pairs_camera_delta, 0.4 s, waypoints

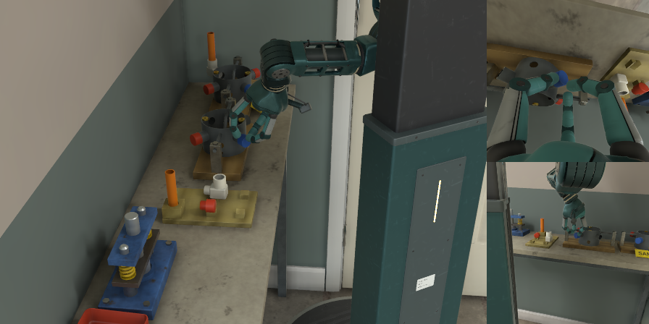R 10 -60 1514, -40 76 52, -45 34 -83, 21, tips 0 -26 152, 6 3 144, -21 12 152. Base. Camera 812, -3 -86 -51

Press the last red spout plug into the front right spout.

position x=-10 y=+1 z=-60 rotation rx=-15.1 ry=+8.6 rz=+13.0 grip=+16 thumb thumb_x=+0 thumb_y=-2 thumb_z=+0 index index_x=+15 index_y=+9 index_z=+7 middle middle_x=-3 middle_y=+2 middle_z=+0 | base forward=+0 left=+0 turn_left=+0.0
